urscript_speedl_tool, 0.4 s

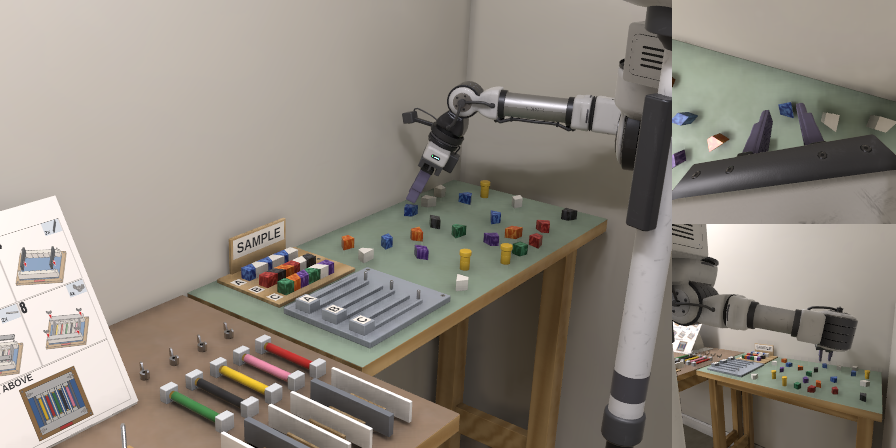R 171 650 1859, -41 91 9, 20 -1 98, 35. Base. Camera 701, 0 36 93, 100 -1 0

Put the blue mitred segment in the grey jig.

speedl(in_tool([-0.019, 0.000, 0.052, -0.01, 0.00, 0.02]), a=5)
rq_move(223)
set_base([0.000, 0.000, 0.000])
